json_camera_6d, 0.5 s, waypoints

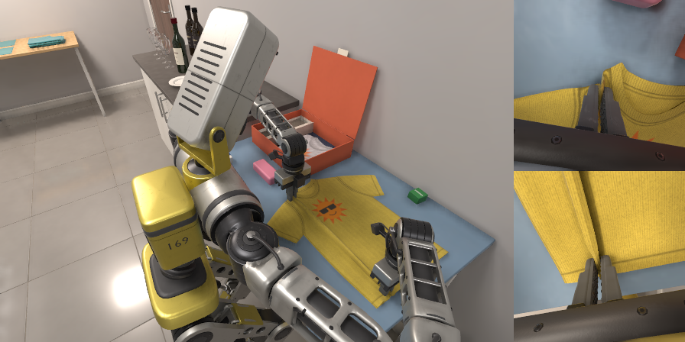R 319 289 690, 4 78 63, 86 -35 38, 7. L 118 86 953, 5 77 63, 86 -35 37, 5. Base. Camera 687, -4 -78 -63
{"right": {"position": [0.319, 0.289, 0.690], "rotation": [-0.512, -0.525, 0.680, 0.858, -0.349, 0.377], "gripper": 0.007}, "left": {"position": [0.118, 0.086, 0.953], "rotation": [-0.511, -0.524, 0.681, 0.858, -0.354, 0.372], "gripper": 0.005}, "base": [0.000, 0.000, 0.000]}

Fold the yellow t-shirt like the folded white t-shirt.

{"right": {"position": [0.321, 0.279, 0.683], "rotation": [-0.511, -0.525, 0.680, 0.859, -0.347, 0.378], "gripper": 0.002}, "left": {"position": [0.121, 0.074, 0.947], "rotation": [-0.511, -0.525, 0.681, 0.858, -0.348, 0.377], "gripper": 0.000}, "base": [0.000, 0.000, 0.000]}
